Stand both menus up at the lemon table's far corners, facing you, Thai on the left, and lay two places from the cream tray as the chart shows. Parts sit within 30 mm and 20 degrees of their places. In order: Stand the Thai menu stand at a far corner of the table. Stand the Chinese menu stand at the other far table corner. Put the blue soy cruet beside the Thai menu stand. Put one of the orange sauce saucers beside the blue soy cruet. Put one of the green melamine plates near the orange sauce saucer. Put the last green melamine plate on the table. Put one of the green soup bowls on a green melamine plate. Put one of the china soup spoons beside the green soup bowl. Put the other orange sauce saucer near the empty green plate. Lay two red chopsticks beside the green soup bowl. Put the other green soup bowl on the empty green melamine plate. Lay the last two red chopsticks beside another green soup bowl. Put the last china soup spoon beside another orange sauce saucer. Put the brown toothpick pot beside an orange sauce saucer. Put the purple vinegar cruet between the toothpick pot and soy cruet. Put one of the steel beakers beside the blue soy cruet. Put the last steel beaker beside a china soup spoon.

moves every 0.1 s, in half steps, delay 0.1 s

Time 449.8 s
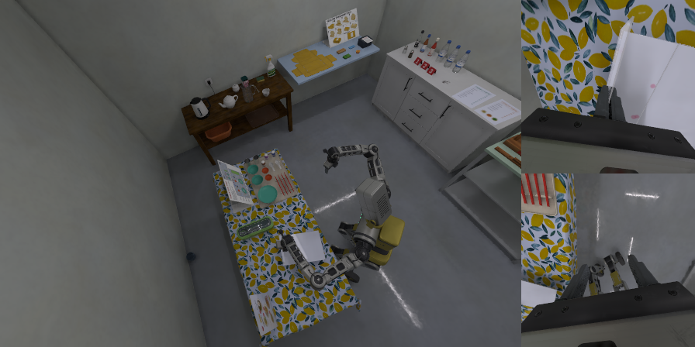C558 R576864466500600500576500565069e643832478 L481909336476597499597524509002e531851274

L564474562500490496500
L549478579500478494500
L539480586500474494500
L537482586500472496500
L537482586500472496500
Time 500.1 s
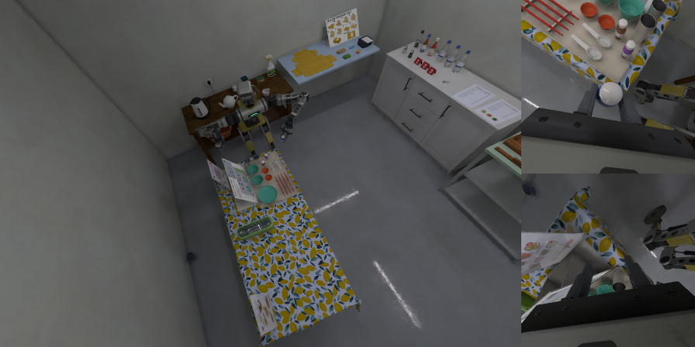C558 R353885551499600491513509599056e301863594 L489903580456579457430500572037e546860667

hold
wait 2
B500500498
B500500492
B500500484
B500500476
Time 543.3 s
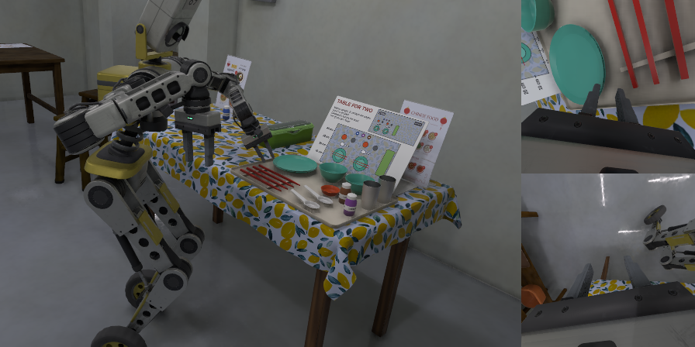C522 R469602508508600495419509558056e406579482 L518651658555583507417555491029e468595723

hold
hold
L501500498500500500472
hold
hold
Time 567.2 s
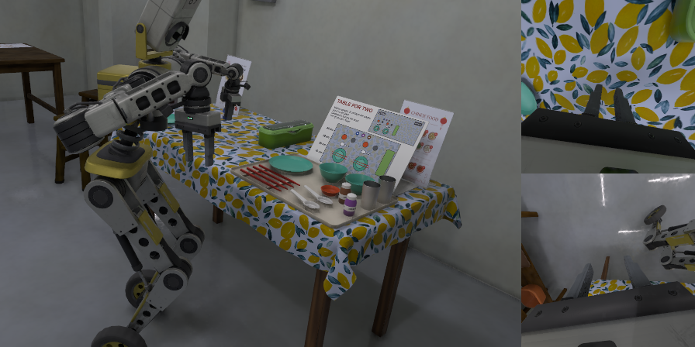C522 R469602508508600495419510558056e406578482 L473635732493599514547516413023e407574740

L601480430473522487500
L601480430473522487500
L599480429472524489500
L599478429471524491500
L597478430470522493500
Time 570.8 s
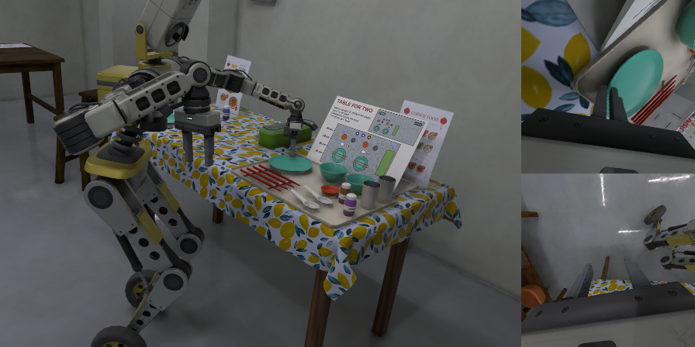C522 R469602508508600495419510558056e406579482 L542656682497584446494446416007e475590719

L499432502
L497404501
L480398515500500500500
L453408531497502501500
L427432548496504500500
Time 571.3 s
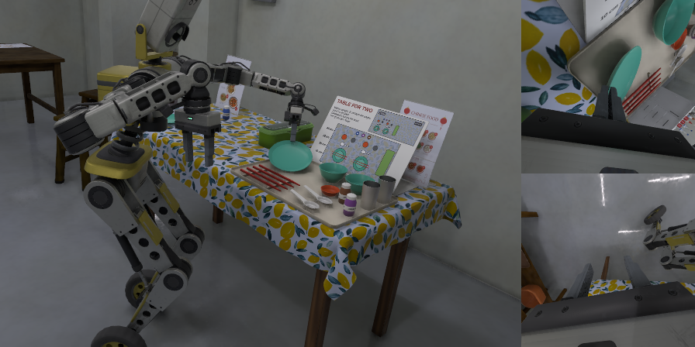C522 R469602508508600495419509558056e406579482 L540637684497585447495447416003e471582724

L409466559493506501500
L399488565493506501500
L398500567493506501500
L396504566490506502500
L396504566490506502500
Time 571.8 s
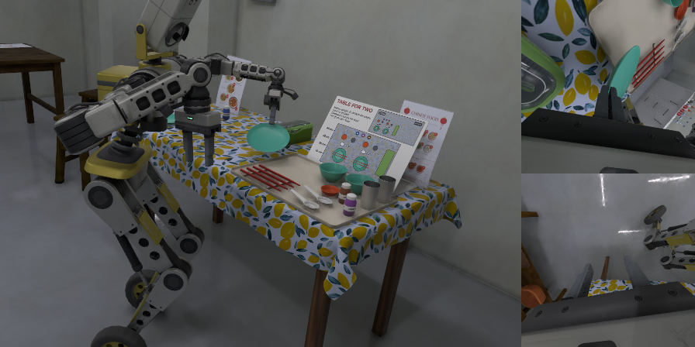C522 R469602508508600495419509558056e406579482 L513628702494582443491442419003e442578739

L398504567493506501500
L398504567493506501500
L396504566492506503500
L396504566492504503500
L399504565493504501500e429486496
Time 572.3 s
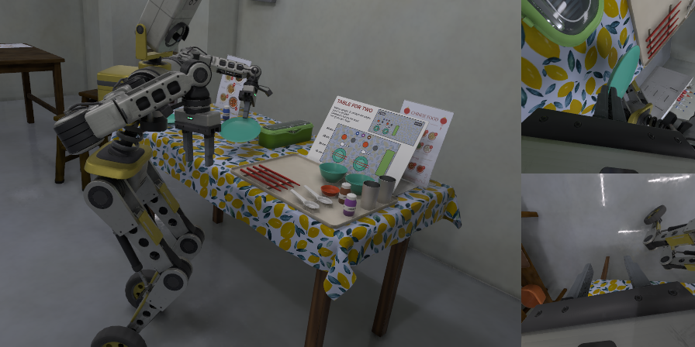C522 R469602508508600495419509558056e406579482 L487629718490578438487437423003e422574741

L398504567493506501500
L398506567492506503500
L398508567492506503500
L404520563495506502500
L410538560495504502500e484506497
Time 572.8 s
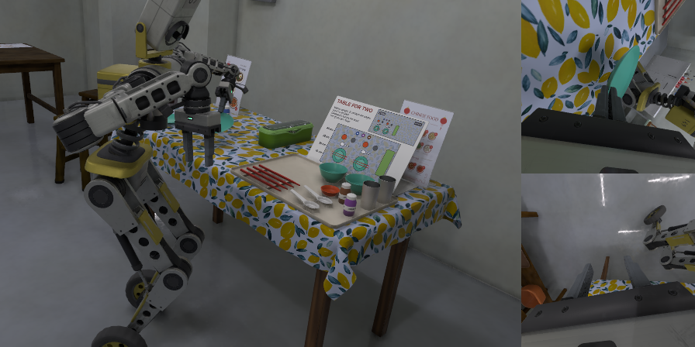C522 R469602508508600495419509558056e406578482 L458631737486573433485431429003e406570739

L436560543495504502500
L470580521
L492582507
L499572506
L502554505
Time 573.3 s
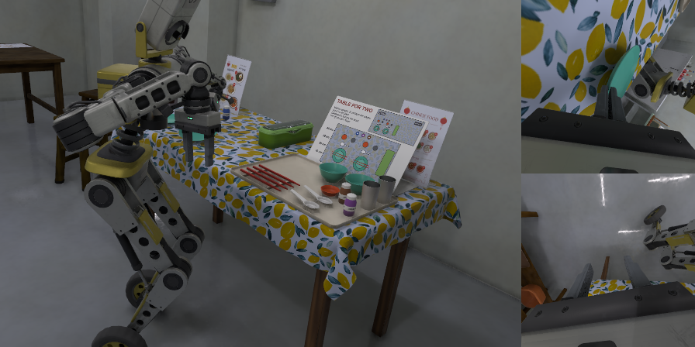C522 R469602508508600495419509558056e406578482 L444648747484570431483429432003e410573740

L502540505
L501526503
hold
hold
hold
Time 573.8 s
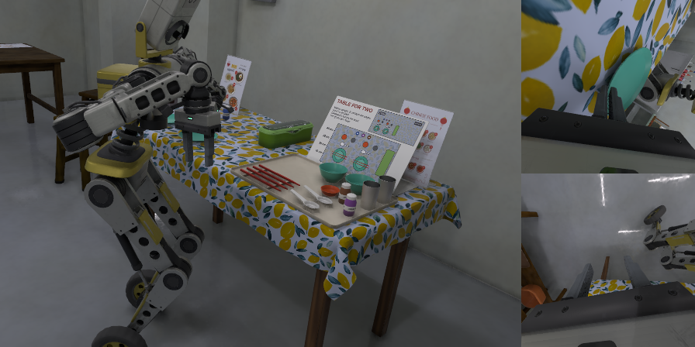C522 R469602508508600495419509558056e406578482 L445657747483570430484428432004e417575741

L500500500500500500500
hold
hold
hold
L500500500500500500500
hold
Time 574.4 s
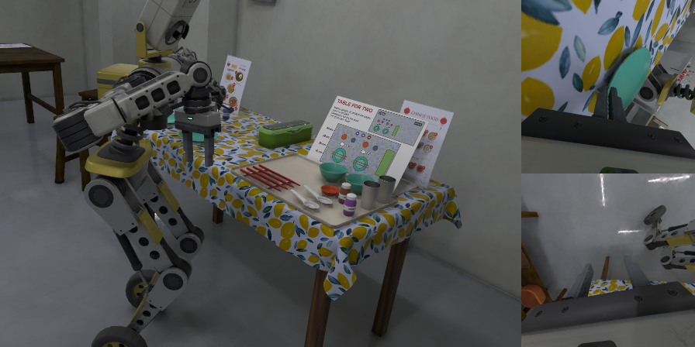C522 R469602508508600495419509558056e406578482 L444656747483569430484428433004e418575741

hold
hold
L500500500501500498518
hold
hold
hold
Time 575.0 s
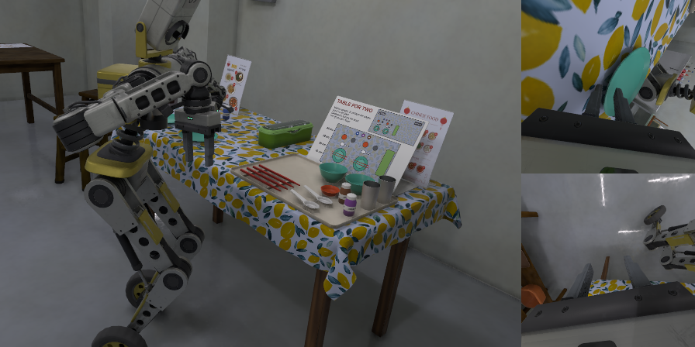C522 R469602508508600495419509558056e406578482 L444656747483569430484428433022e417575741

hold
L502484510504500500500
L505456522
L519434507503496499500
L539424478504492500500
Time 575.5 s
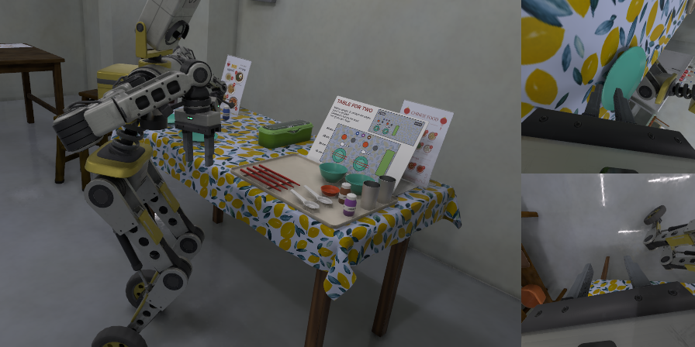C522 R469602508508600495419509558056e406578482 L446650750484571431484429431022e415574741

L560440451507486499500
L579466431507480499500
L592482421507478499500e490502498
L595490421508478497500e500506500
L595492421508478497500e516504503
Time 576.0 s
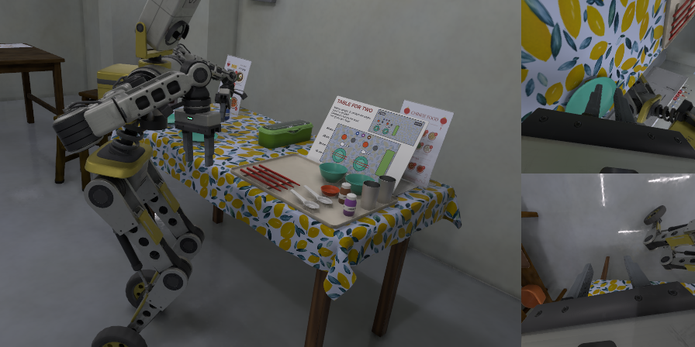C522 R469602508508600495419509558056e406578482 L466638734495576435495435424022e407571740

L595492419509476500500e526504506
L593494420509476500500
L593492420509476500500
L593492420509476500500
L594492422509478500500
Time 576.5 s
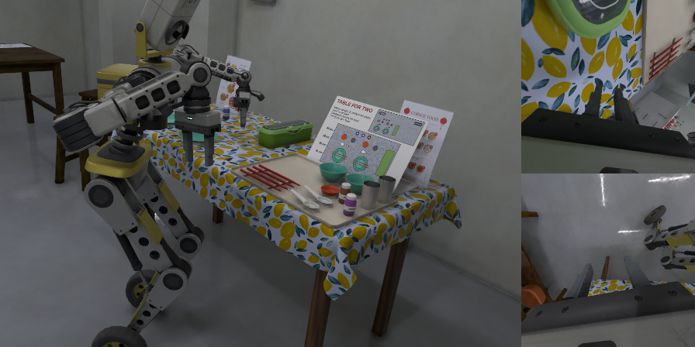C522 R469602508508600495419510558056e406578482 L491636711509582443512442419022e415572741

L594494422508478502500
L592494421508476502500
L590492421508476502500
L591492423510476502500
L591492423509476504500e600508474
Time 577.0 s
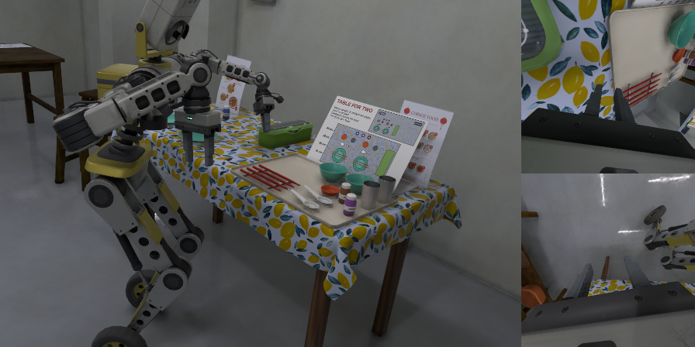C522 R469602508508600495419510558056e406578482 L519634688519587455533451419022e442577739

L591492423507476503500e604502462
L591490423508478502500
L589492422509478504500
L589492422509476504500
L588494424509476504500
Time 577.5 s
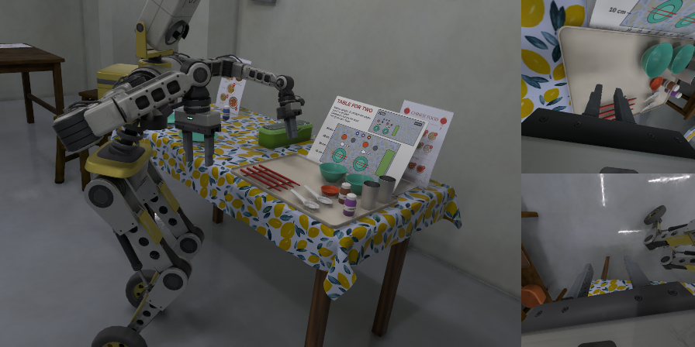C522 R469602508508600495419510558056e406578482 L542631668524591465549458424022e466577728

L587496426508476506500
L585502427506478505500
L573516437505482504500
L558534452505484504500
L535548472504490502500
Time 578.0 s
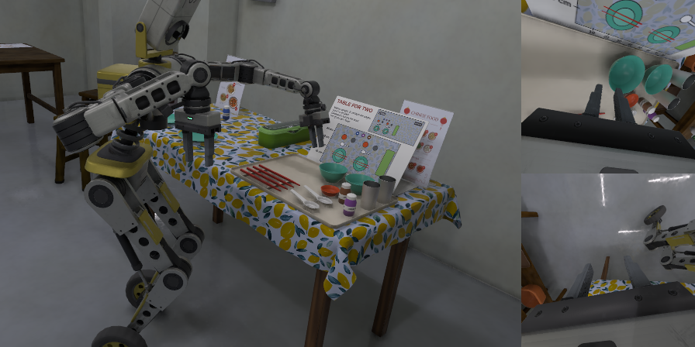C522 R469602508508600495419510558056e406578482 L566634647525594476567466434022e491578698

L515552492
L503538504
hold
L499504502
hold
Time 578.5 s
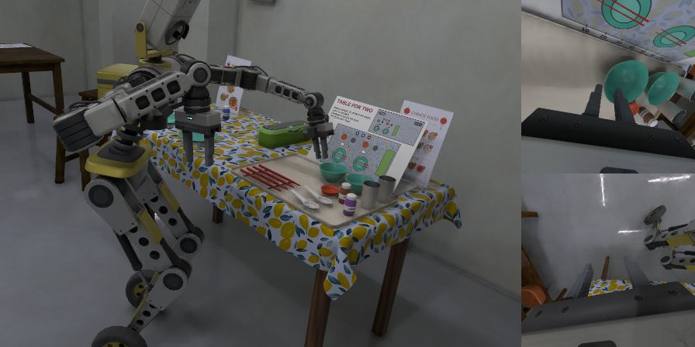C522 R469602508508600495419510558056e406578482 L568641646525594477568466434022e492581695

hold
hold
L502522501499498502518
L506542501
L508544497
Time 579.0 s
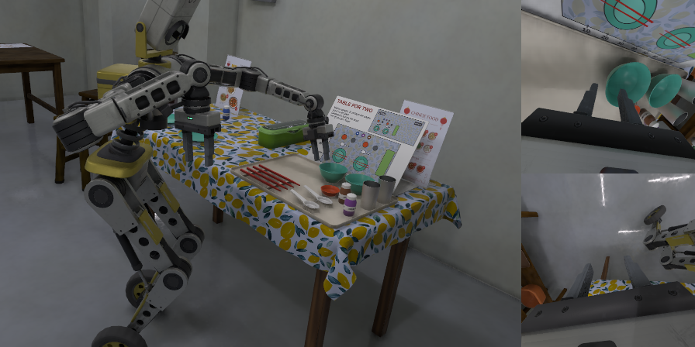C522 R469602508508600495419510558056e406578482 L568645646525594477568466435040e492582694

L507534494
L504518497
hold
L502500501
hold
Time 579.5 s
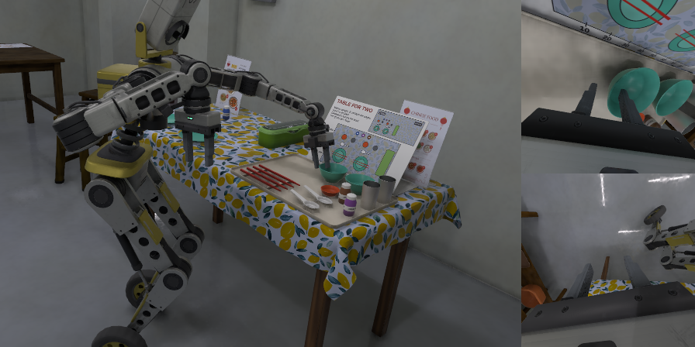C522 R469602508508600495419509558056e406578482 L569651645525594477568466435040e493586691

hold
L500500500498500499460
hold
hold
hold
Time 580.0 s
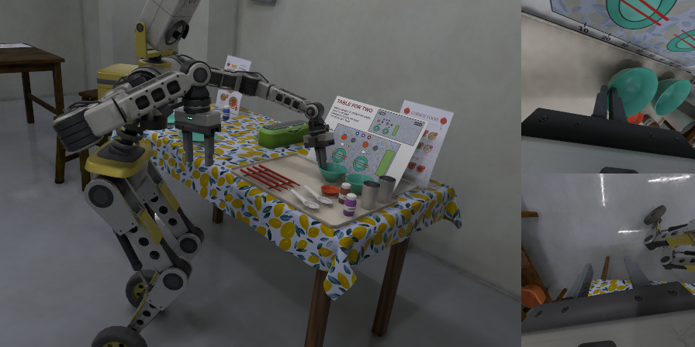C522 R469602508508600495419510558056e406578482 L570651645525594476568465436005e493586691

L497500501
L497476501
L494452504499504502500
L466448526498516499500e481470555
L432462556500526500500e456472594
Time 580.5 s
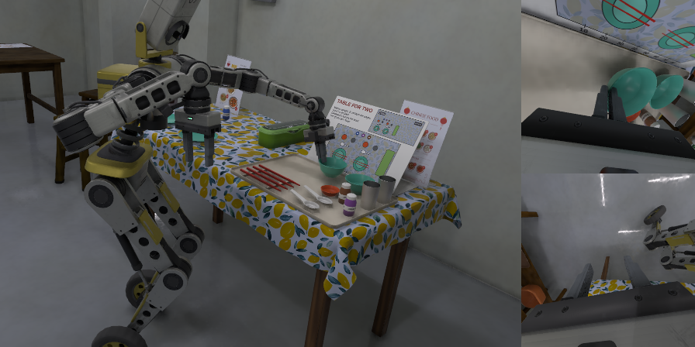C522 R469602508508600495419509558056e406578482 L566643648524594475565465432004e491582697

L411478573499534502500
L403492576499538502500
L402498578500538500500
L401498580500538500500
L399498579499538502500
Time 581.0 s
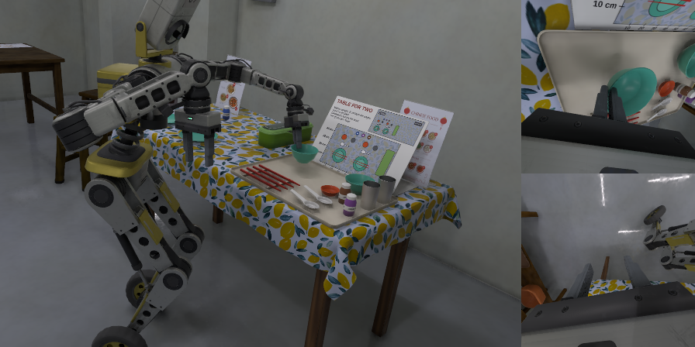C522 R469602508508600495419509558056e405578482 L540640669515594469538465414004e471580724

L401498580499540502500
L401498580499540502500
L400498581500538500500
L400498581500538500500
L400498581499538502500
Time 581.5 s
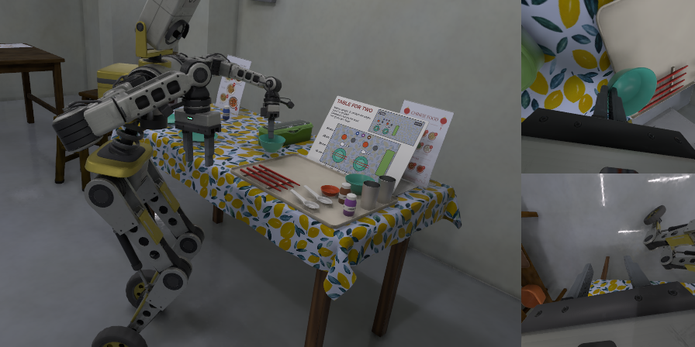C522 R469602508508600495419509558056e405578482 L516639689504594466508466406004e451578736

L400498581499538502500
L400498581500540500500
L400498581500540500500e414486509
L402498582500538500500e416492505
L402498582499538502500
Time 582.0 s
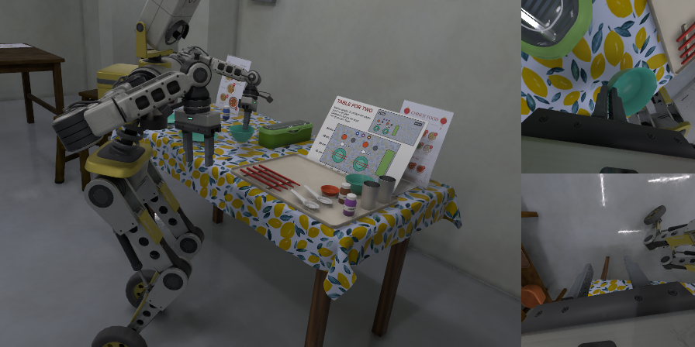C522 R469602508508600495419509558056e406578482 L486638713490594467471466411005e421573741

L399498583499538502500
L399498583500538500500
L401498584500538500500e430488485
L401498584502538501500e440490483
L404498583502538501500e447488482
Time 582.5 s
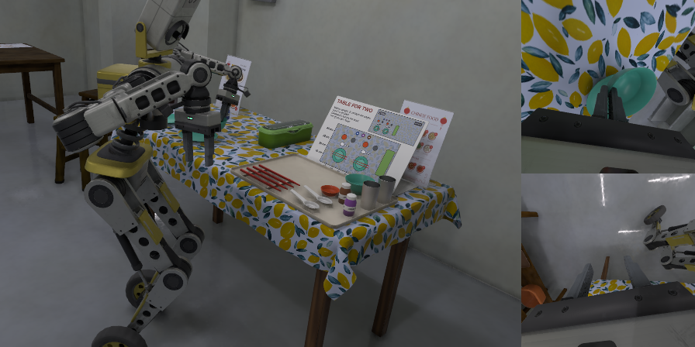C522 R469602508508600495419509558056e406578482 L461638734480594472444466425005e404570739

L404496583500538500500e448488480
L401496584499538502500e452490480
L401498584499538502500
L404498583502538501500
L404498583502538501500
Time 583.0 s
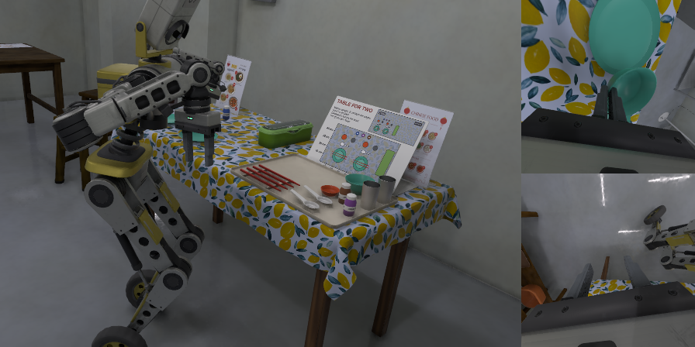C522 R469602508508600495419509558056e406578482 L434637757471594480421465450005e391567733

L404498583500538500500e473492483
L406498584500538500500e481500489
L408502583502538501500e485502491
L417514574502534501500e493506497
L434528560502528501500e501512503
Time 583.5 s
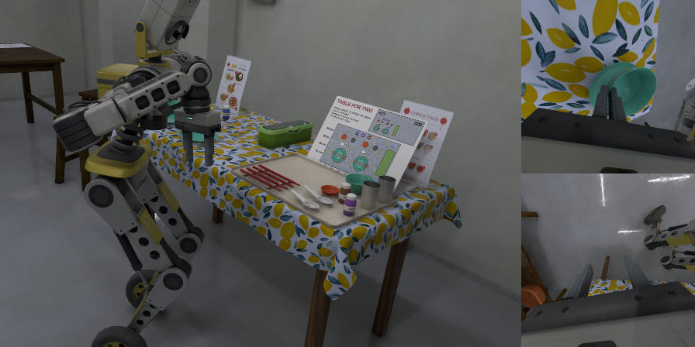C522 R469602508508600495419510558056e406578482 L408638780467594492408466481005e384565730

L464546534502516501500e507520508
L490558511e511522510
L502550501e509524509
L502536501e506518505
L502518501
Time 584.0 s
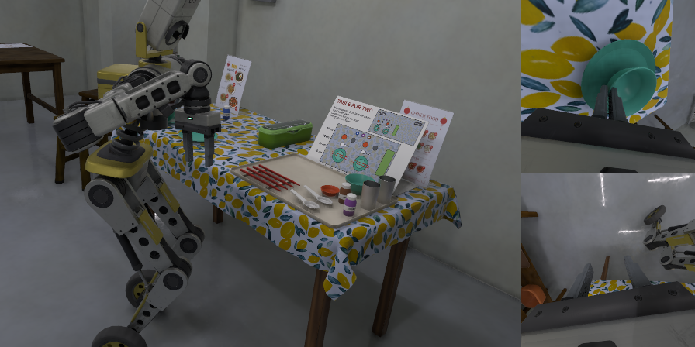C522 R469602508508600495419509558056e406578482 L401650786466594496407465490004e385571731

hold
hold
L500500500500500500500
hold
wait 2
L500500500500500500500
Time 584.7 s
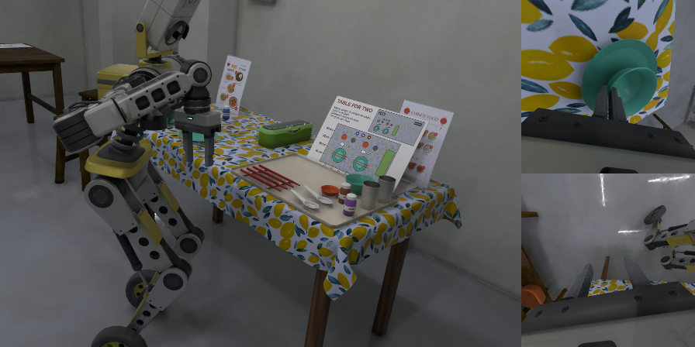C522 R469602508508600495419509558056e406578482 L401651786464593496407464490004e386571732

hold
hold
hold
L500500500500500500526
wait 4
L507482499500500496500
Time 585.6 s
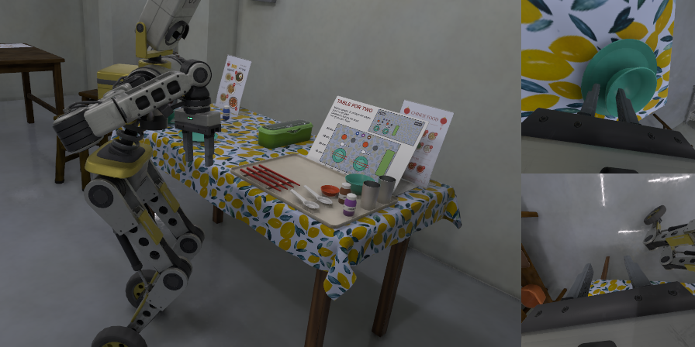C522 R469602508508600495419509558056e406578482 L401651786464593496407464490030e386571732

L517456497
L537454473500498496500
L565472437498494495500e488486492
L579488416495490496500e490496493
L584496409495490496500e498500499
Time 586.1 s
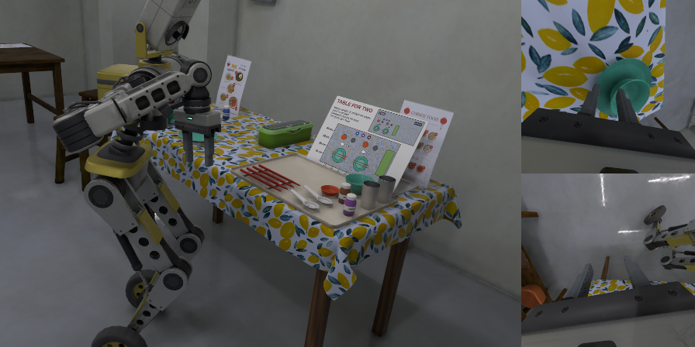C522 R469602508508600495419509558056e406578482 L412642777468595494406468487030e384567730

L587498408496490494500e500498500
L587500408496490494500e508504506
L585500407496490494500e517506510
L588500406496490494500e522512515
L588498406496490494500
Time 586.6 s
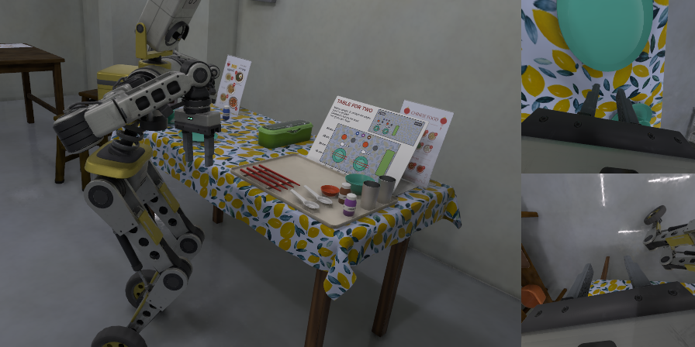C522 R469602508508600495419509558056e406578482 L435642752474596489406472479030e385567730

L587498408497490492500
L587500408496490494500
L587498408496492494500e561518526
L584498409496492494500e566518524
L584498409499490493500e573516523
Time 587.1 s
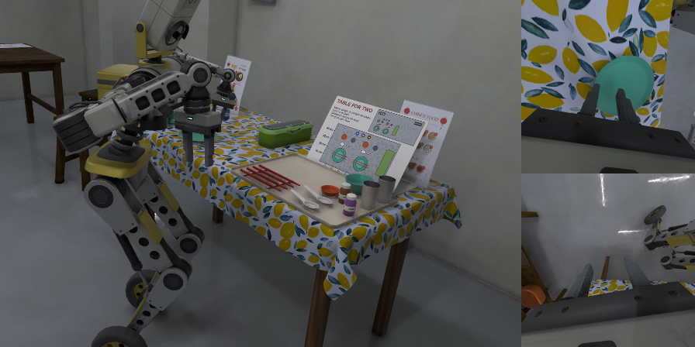C522 R469602508508600495419509558056e406578482 L459641726480597485407477472030e398571737

L586500410499490493500
L586500410496490494500
L583498408496490494500
L578498404499490493500
L575498400499490493500
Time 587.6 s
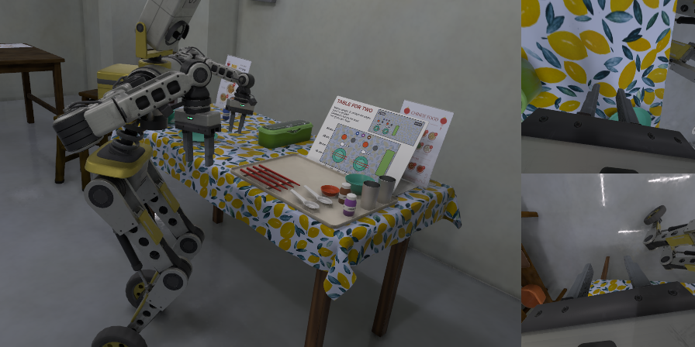C522 R469602508508600495419510558056e406578482 L482641700487598482409481464030e423574741

L570498398497490492500
L564498395497490492500
L561498394499490493500
L557498392499490493500e602506457
L555498391499490493500e600502447
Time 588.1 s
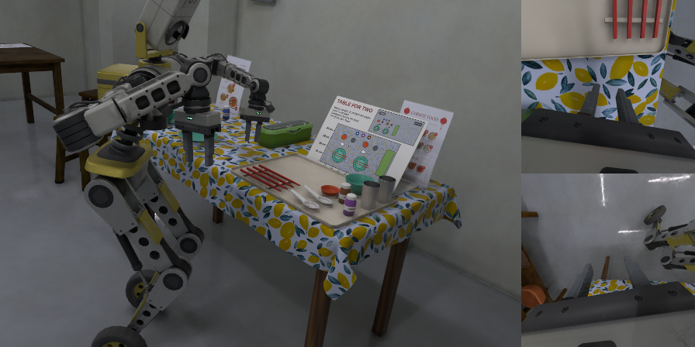C522 R469602508508600495419510558056e406578482 L502640668496598480412487455030e458578733

L554498388499490493500e598502437
L554498388499490493500
L553498390499490493500
L553498390499490493500
L555498391499490493500
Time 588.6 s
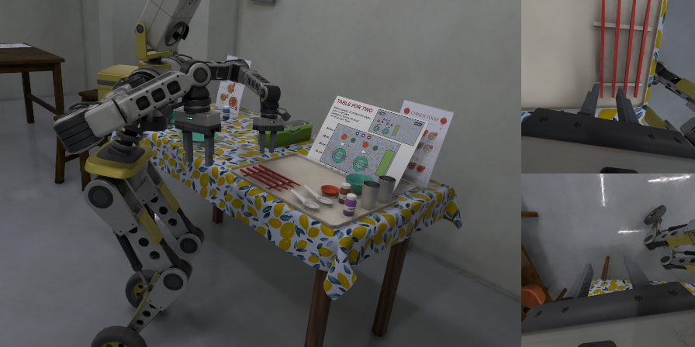C522 R469602508508600495419510558056e406578482 L517640637503598480416492446030e483579712

L555498391500490491500
L555498391500490491500
L553496390499490493500
L555498391499490493500
L554498395500490491500
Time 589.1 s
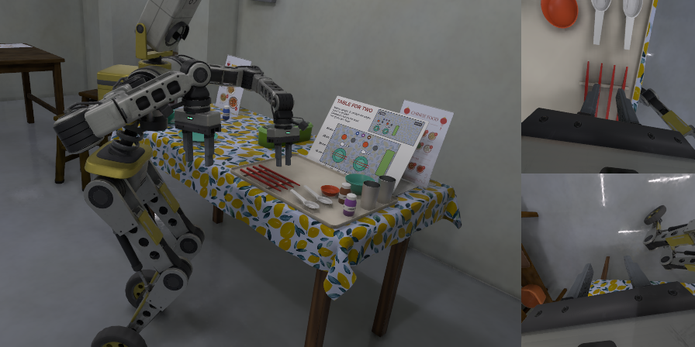C522 R469602508508600495419510558056e406578482 L532639606511597480421497439030e496580682

L549500404501492494500
L545502417501492494500
L535508435501494494500
L526516455500496496500
L518514475
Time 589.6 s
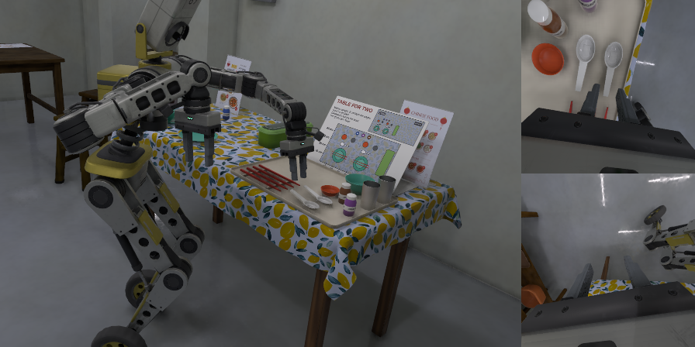C522 R469602508508600495419510558056e406578482 L542640585517597482425501434030e497581660

L508508493
hold
hold
L502500501
hold
L500504500500500500510
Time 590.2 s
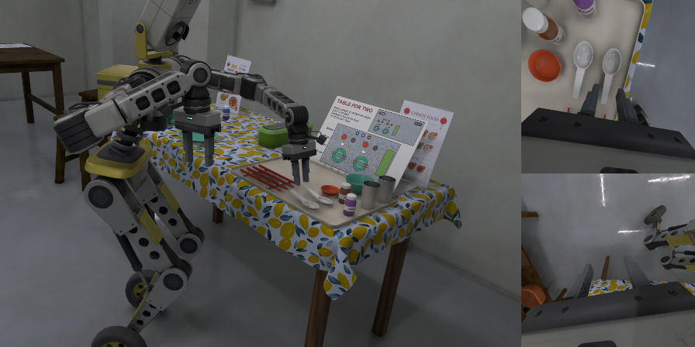C522 R469602508508600495419509558056e406578482 L543642584518597482425501433030e497582655

L502526501500498500500
L501550503
L502558501499498502500
L503556499
L503544499
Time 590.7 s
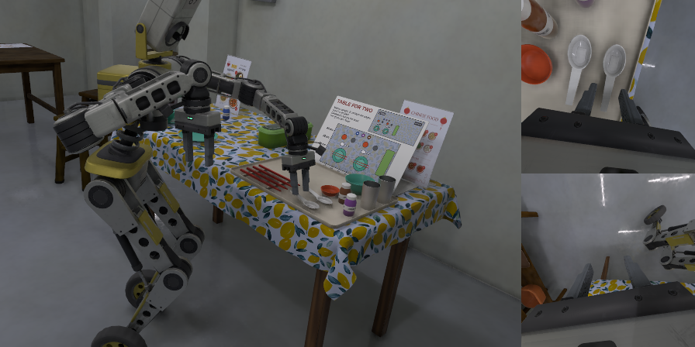C522 R469602508508600495419509558056e406578482 L544654584517597482426500432040e495589653

L504530497
L504516497
hold
hold
L499500502500500500460
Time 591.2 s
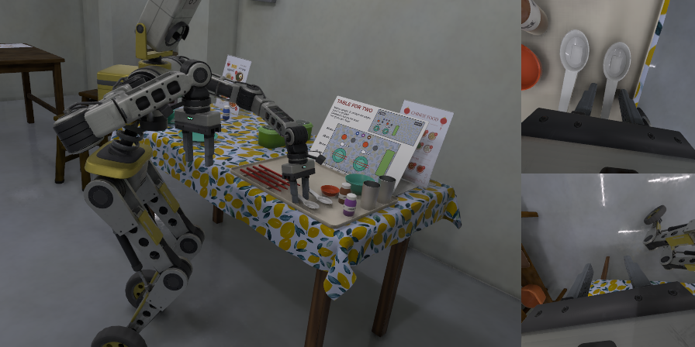C522 R469602508508600495419509558056e406578482 L544658583517597482426500432040e495591651

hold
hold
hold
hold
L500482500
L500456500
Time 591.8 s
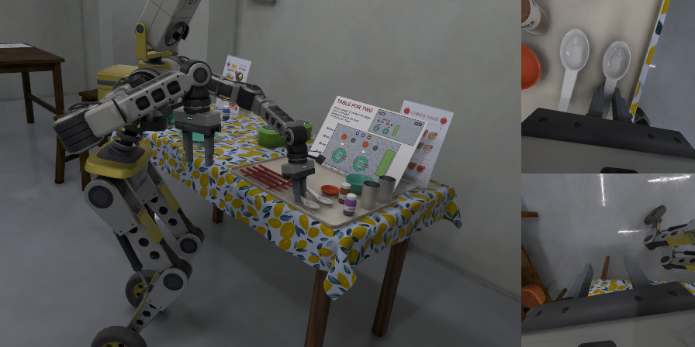C522 R469602508508600495419509558056e406578482 L544658583517597482426500432015e495591651

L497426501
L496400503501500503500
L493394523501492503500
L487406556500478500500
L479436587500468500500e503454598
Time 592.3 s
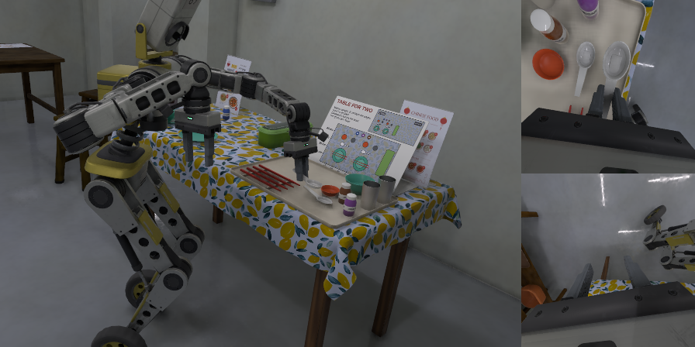C522 R469602508508600495419509558056e406578482 L544637586517597483428500430015e497580657

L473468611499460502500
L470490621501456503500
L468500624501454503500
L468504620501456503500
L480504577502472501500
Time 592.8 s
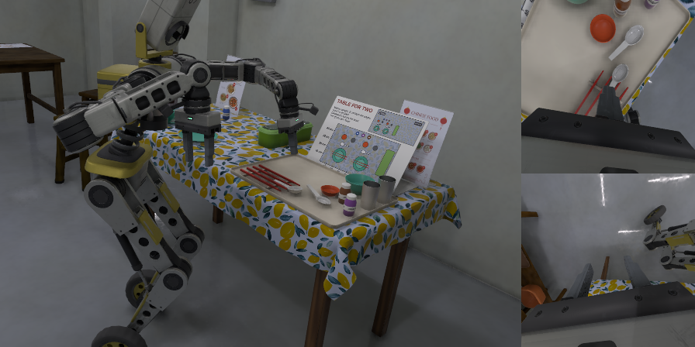C522 R469602508508600495419509558056e406578482 L536627618523597491463500407000e493572692

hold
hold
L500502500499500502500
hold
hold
